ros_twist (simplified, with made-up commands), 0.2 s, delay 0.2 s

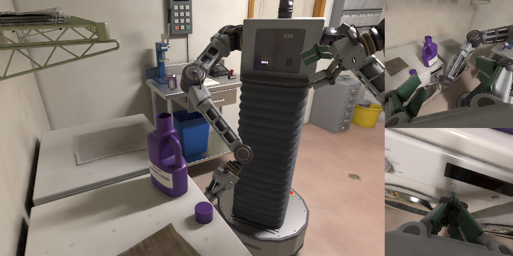R 631 -119 755, 57 -43 -70, -60 -80 0, 0. L 494 154 1263, 11 -86 -49, -87 -32 37, 112. Camera 1334 191 1443, -80 -42 -43, -45 89 -2

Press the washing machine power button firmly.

right_twist: {linear: {x: 0.023, y: -0.019, z: -0.003}, angular: {x: 0.00, y: 0.00, z: 0.00}}
right_gripper: {position: 0.000}
left_twist: {linear: {x: 0.000, y: 0.000, z: 0.000}, angular: {x: 0.00, y: 0.00, z: 0.00}}
left_gripper: {position: 0.112}
